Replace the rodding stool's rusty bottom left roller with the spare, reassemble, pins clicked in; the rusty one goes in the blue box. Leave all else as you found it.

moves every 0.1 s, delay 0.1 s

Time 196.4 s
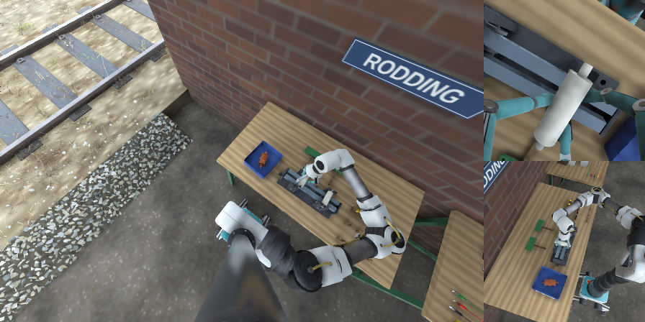C569 R594740313500600500421500561041t500478700i525515699m476515700e638675237

hold
hold
hold
hold
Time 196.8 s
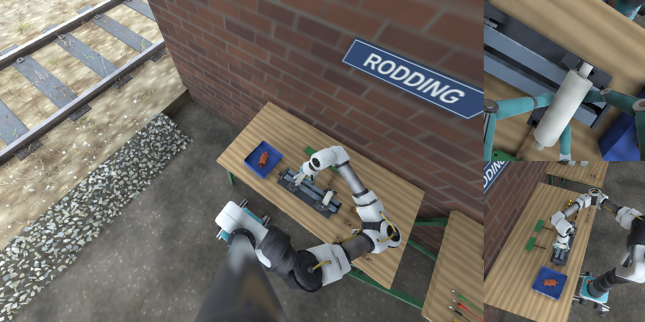C569 R592741315500600500421500561041t500478700i525515699m476515700e637676239

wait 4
R499505499
R499511499500501500500
R499515499
R499513500
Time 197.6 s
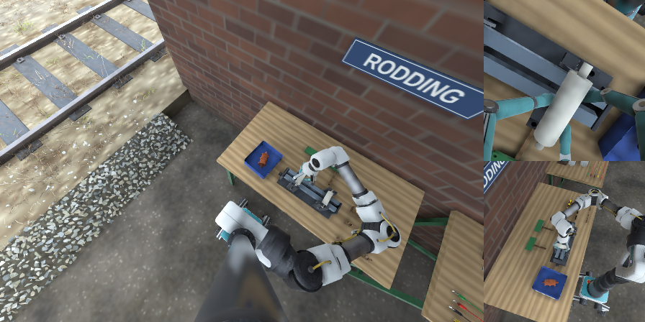C569 R592743315500600500421500562041t500478700i525515699m476515700e637677239

R499512500
R499511500
R498511499
R499510500
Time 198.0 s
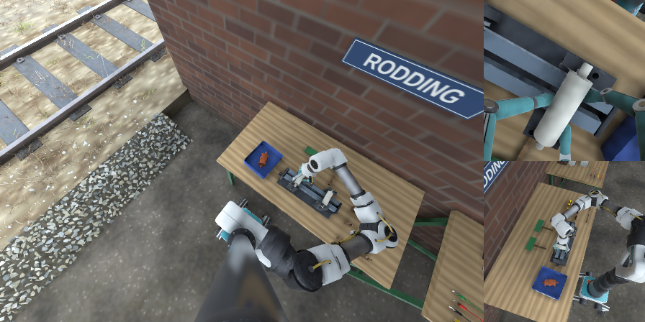C569 R592748315500600500421500562041t500478700i525515699m476515700e637679238

R499509500
R499509500
R498509500
R498508500
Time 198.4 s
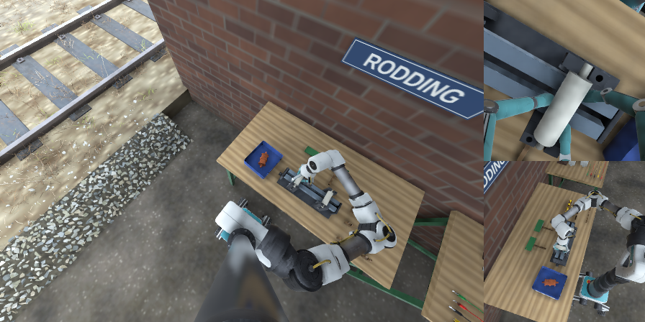C569 R592751315500600500421500562041t500478700i525515699m476515700e636681238

R498505500
Rt500506499i500499500m498498500
Ri500498500m497498500
Rm495497500
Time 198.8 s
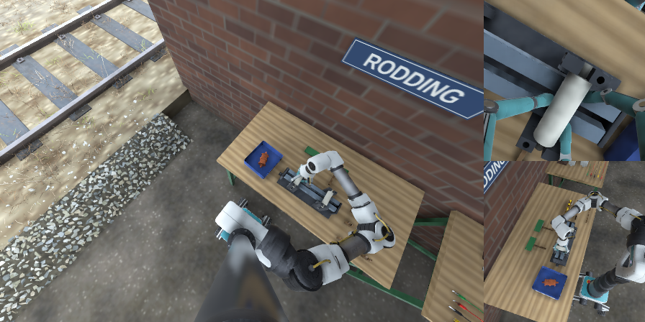C569 R592753315500600501421499562040t500478700i524516699m477516699e636681238

Rt500507499i501496501m494497501
Rt500508498i502494501m493497501
Rt500504499i501497500m497499500
Rt500500499i500500499m501500499
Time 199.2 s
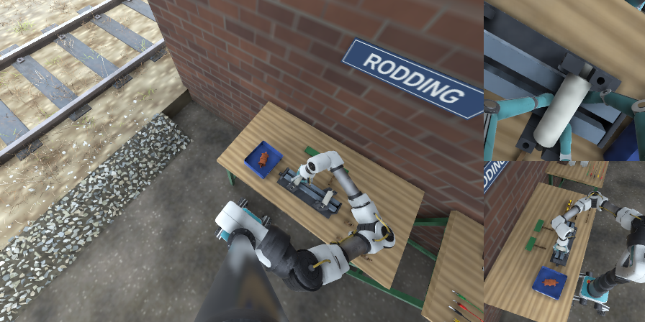C569 R592753315500600501421499562040t500478700i524516700m476516700e636681238

Rt500499500i501501499m500501500
Rt500498500i502501500m498501500
Rt500497500i503501500m496501500
Rt500497500i504501500m496501500
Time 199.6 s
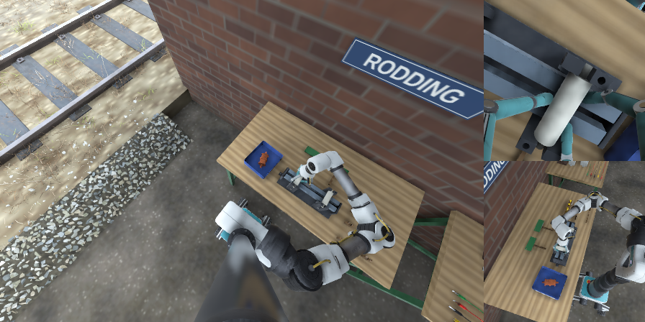C569 R592753315500600500421499562043t500476700i525517699m476518699e636681238

Rt500488499i510504500m490503500
Ri512504500m488503500
Rt500493499i511503500m487502500
Ri508501500m491500501
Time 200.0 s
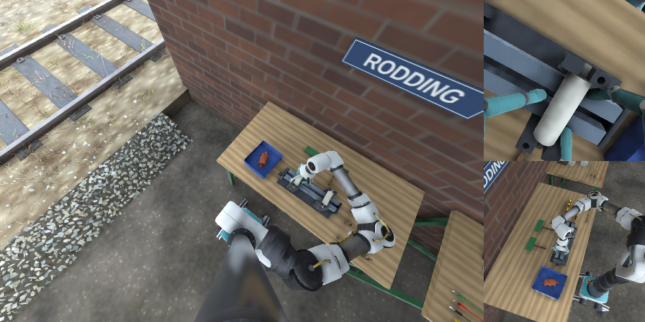C569 R592753315500600500421500562066t500464699i535522699m466522699e636681238

R498497500m493499501
R497492501i503499500m495498500
R497483501i502498500m497497500
R497472501i500498500m499496500
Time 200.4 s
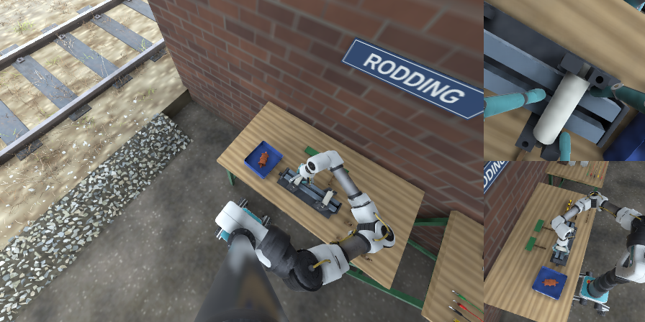C569 R592750315500600500421500562070t500465699i539522699m461522700e636681238

R498463500500498500500i499498500m500496500
R499457501500495500500i498498500m501496500
R503463506500489499500i495498500m504499500
R509476514500483499500i494498500m506500500
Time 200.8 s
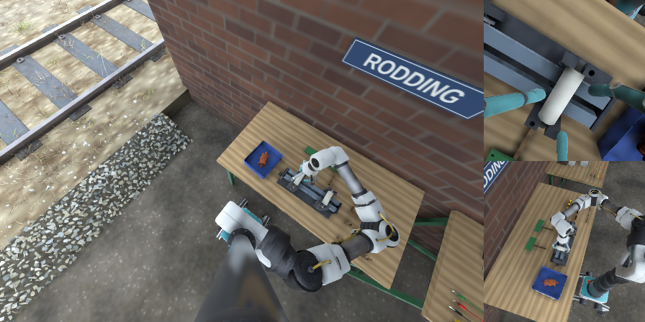C569 R592738317500600501417500556066t500465699i536520699m463519700e637675240

R516491521500478500500i494498500m507499500
R521501527500476500500i496498500
R523506529500475500500m503499500
R523509531500475500500
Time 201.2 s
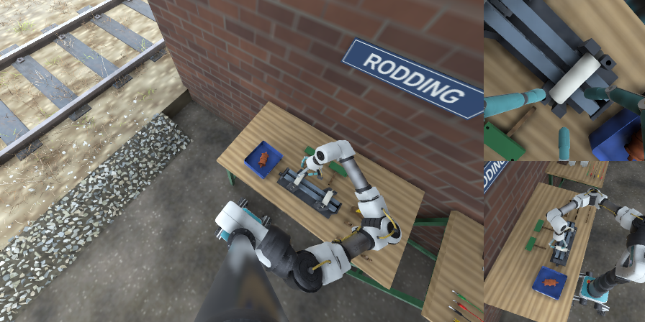C569 R598738324500600500406500534059t500465699i531518700m469518700e636673244

R523510531500475499500i499500500
R523511531500475499500
R523512530501475499500
R523513530501475500500
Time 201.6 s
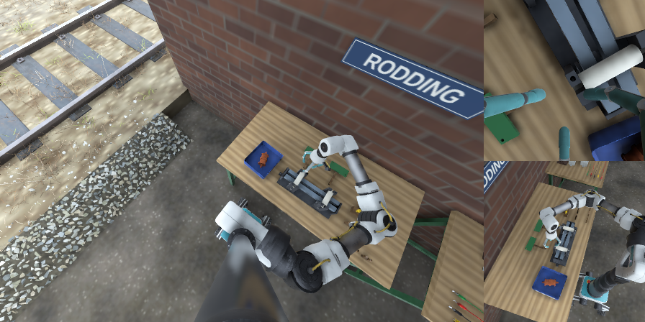C569 R607742334500600500400500506058t500465699i531518700m469518700e634673250

R523514530501475500500
R523515530501474499500
R523516529501474499500
R522516529501474499500
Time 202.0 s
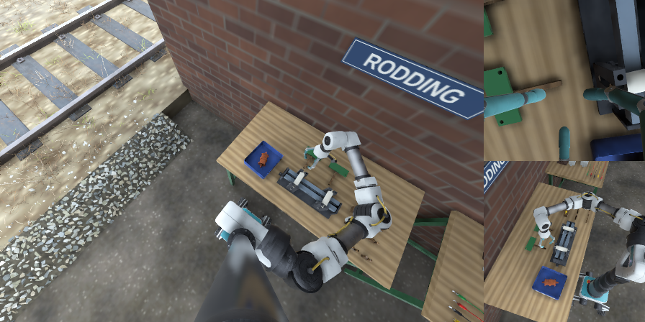C569 R616748345499600500404499473058t500465699i531518700m469518700e631673256

R522517529500475499500
R522517529500475499500
R522517529500475499500
R522517529501475500500
